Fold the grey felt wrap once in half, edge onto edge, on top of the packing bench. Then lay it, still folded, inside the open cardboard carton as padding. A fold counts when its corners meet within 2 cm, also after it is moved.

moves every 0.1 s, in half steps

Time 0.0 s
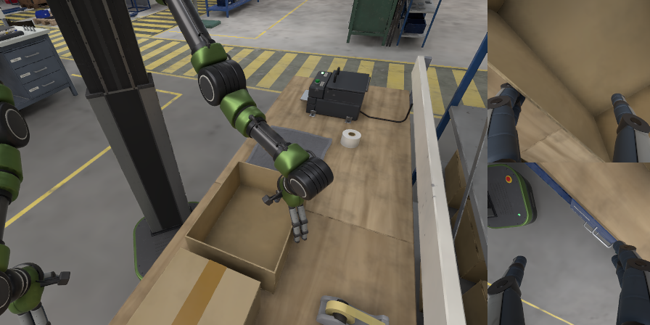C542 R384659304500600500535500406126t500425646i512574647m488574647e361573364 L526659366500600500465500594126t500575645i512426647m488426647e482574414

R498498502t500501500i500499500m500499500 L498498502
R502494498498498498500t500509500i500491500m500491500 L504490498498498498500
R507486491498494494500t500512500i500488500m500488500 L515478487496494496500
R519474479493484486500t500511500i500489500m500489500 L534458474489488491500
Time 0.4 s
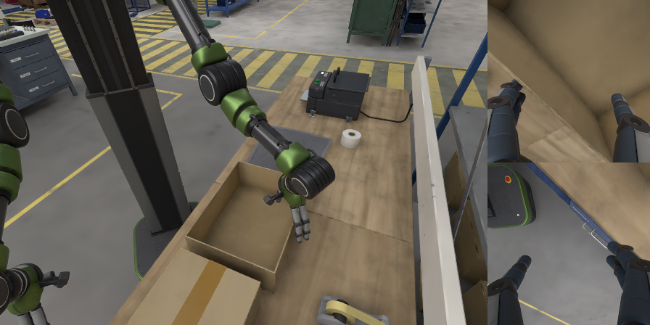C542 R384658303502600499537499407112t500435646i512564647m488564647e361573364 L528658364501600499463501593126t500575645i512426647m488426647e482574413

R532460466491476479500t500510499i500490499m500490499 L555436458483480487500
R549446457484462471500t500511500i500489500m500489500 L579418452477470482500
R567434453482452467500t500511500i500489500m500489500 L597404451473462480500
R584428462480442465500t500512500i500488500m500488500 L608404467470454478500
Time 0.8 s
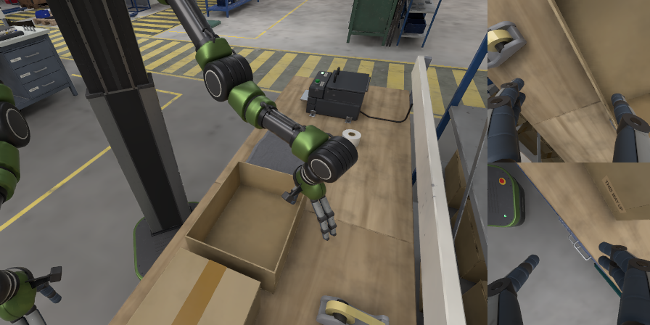C542 R394650295518598493555484418087t500447646i512551647m488551647e362573364 L541645356512598487449517584126t500575645i512426647m488426647e486571413

R596424471480434467500t500511500i500489500m500489500 L611412484470450478500
R605428489480428469500t500511500i500489500m500489500 L607428511471446480500
R613432506480424473500t500511500i500488500m500488500 L600444531473444482500
R616440524480422477500t500512500i500488500m500488500 L592462554475444486500
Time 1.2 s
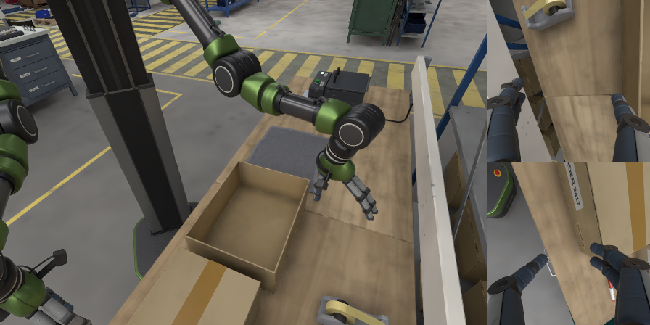C542 R412638293538592494578465448061t500460646i512538647m488538647e366572365 L560633357529593478429536561126t500575645i512426647m488426647e492570417

R617448538481422481500t500501500i500499500m500499500 L581478571477442488500
R618456552483422485500t500511498i500492499m500492499 L570490585477442492500
R619460564483420487500t500504500i500496500m500496500 L559500596479442493500
R615464574485420491500t500511498i500491499m500491499 L545510605482442497500
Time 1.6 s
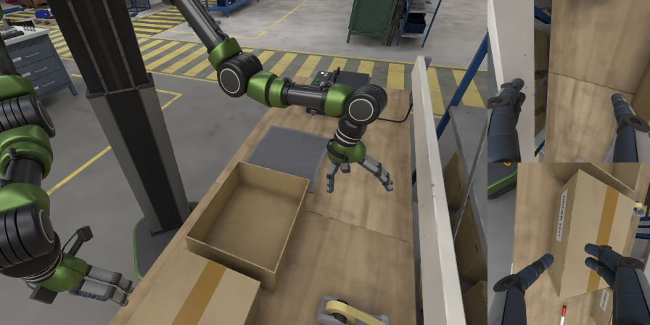C542 R432631302546589505589455491045t500469645i512531647m488531647e374573370 L572632371540589478416545530126t500575645i512426647m488426647e493575427

R614468584485420493500t500522494i500482496m500482496 L534516612484442499500
R608472591486420495500t500499500i500499500m500499500 L522520615484442501500
R605474597484418495500i500504501m500504501 L514520617486444501500
R597476604484418495500 L504520618486444505500
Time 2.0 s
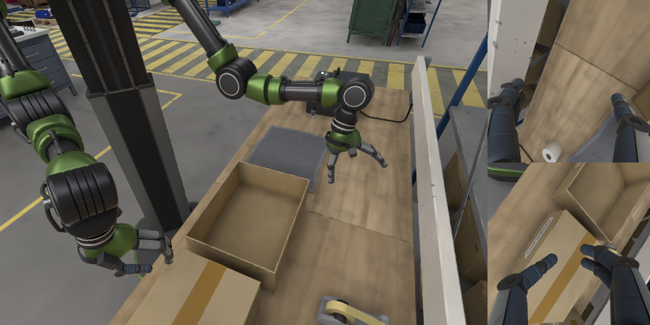C542 R451626317543589518581454536038t500472645i512527646m488527646e382573376 L577635390546588485411546496126t500575645i512426647m488426647e490582438

R592478608484418497500 L496518617486446507500
R588478610484420497500 L488516615487446509500
R584480611484420499500 L482514612487446509500
R578480613484420499500 L475512610489448511500
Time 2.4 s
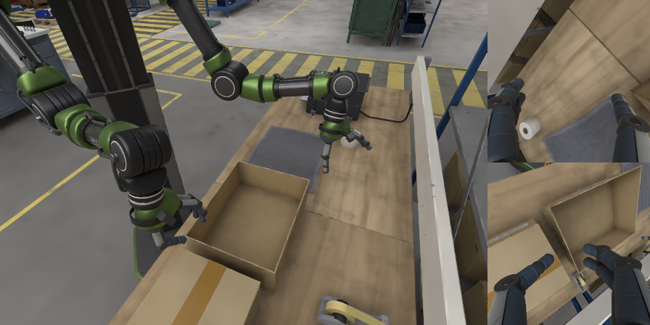C542 R466623335533590527555458572044t500469645i512530647m488530647e388574385 L575639409545589493415540465126t500575645i512426647m488426647e485588448

R572480613482420499500 L469510606489448513500
R566478616480420499500 L463508605489450515500
R562478616480420501500 L459506603489450515500
R558478616478422502500 L455506601489450515500
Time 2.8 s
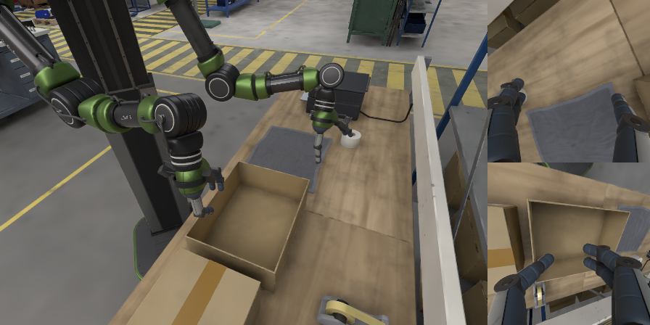C542 R477620354518594529516468593044t500469645i512530647m488530647e393575394 L570640426539592499426530440126t500575645i512426647m488426647e478592456

R556478618478422502500 L453504599489450517500
R554478619476422500500 L448504596489450517500
R550476619476422500500 L446502596489450517500
R548476619474422500500 L444502594489450517500
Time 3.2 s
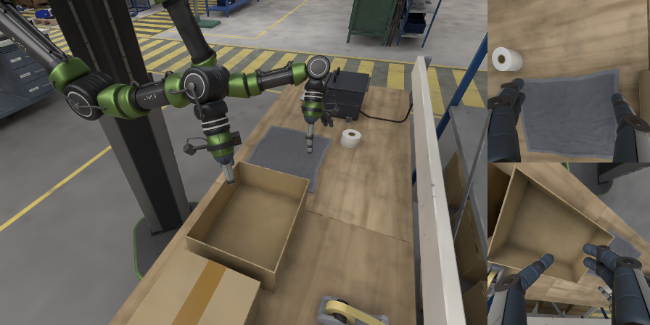C542 R486616373506598521473481594044t500469645i512530647m488530647e397576404 L561641442529596502444519419126t500575645i512426647m488426647e470596462

R544476621474422500500 L442502594489450517500
R542474617472426500500 L440500590491450517500
R538474614474430500500 L442500584491450517500
R533476598476440498500 L449500572493456515500
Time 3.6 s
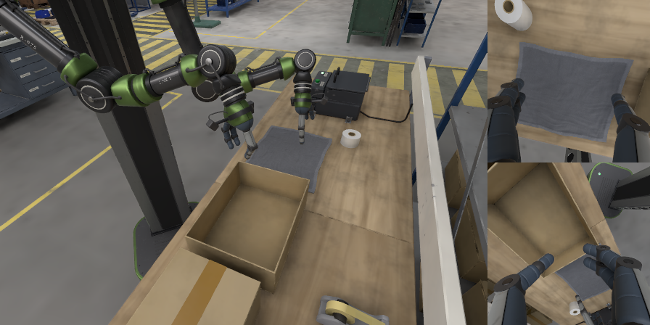C542 R494612392499600507436495576044t500469645i512530647m488530647e399577415 L552642457519598504468510406126t500575645i512426647m488426647e462598466

R523482577482454497500 L460500555493466511500
R513490549488470497500 L474500534496478506500
L485500517
hold
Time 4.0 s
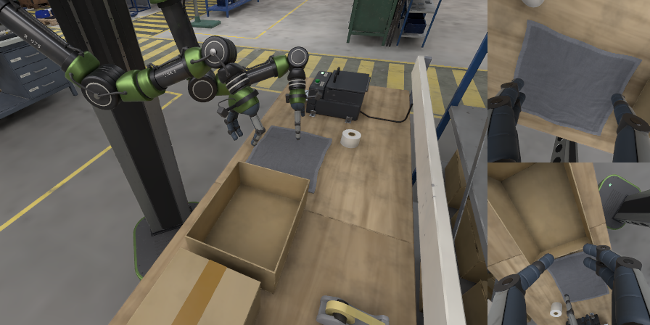C542 R496611400500600499423500564044t500469645i512530647m488530647e399577420 L548642463515599503480506402126t500575645i512426647m488426647e458599467

hold
hold
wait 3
R494496502 L496496502
R494496502
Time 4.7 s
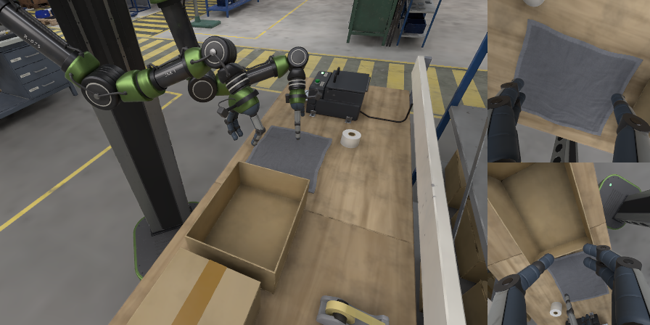C542 R496611400500600500423500564044t500469645i512530647m488530647e399577420 L548642463515599504480506402126t500575645i512426647m488426647e458599467

R494496502 L496496502
L496496502
hold
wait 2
L492518503500504502500
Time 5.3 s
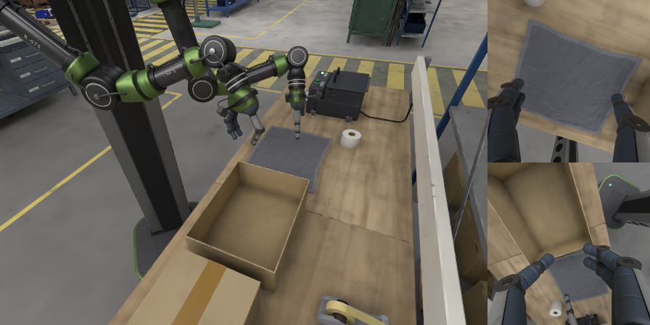C542 R496611400500600500423500564044t500469645i512530647m488530647e399578420 L547642463515599504480506402126t500575645i512426647m488426647e458599467

L488538507498508504500
L483564509499514508500
L481576513499516510500
L479586513499518512500
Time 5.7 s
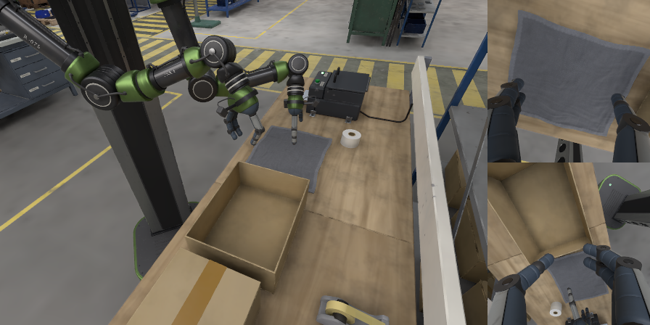C542 R496611400500600500423500564044t500469645i512530647m488530647e399578420 L545650464511599502474505404126t500575645i512426647m488426647e458599467

L479590513499518512500
L479592513499516512500
L479588511499514512500
L483578509499512510500
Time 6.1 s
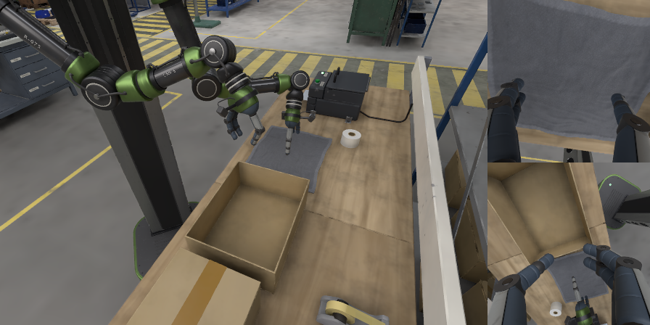C542 R496611400500600500423500564044t500469645i512530647m488530647e399578420 L542666466504600501465502406126t500575645i512426647m488426647e461598468

L486566507501508508500
L490552505500506504500
L492542503
L496530502
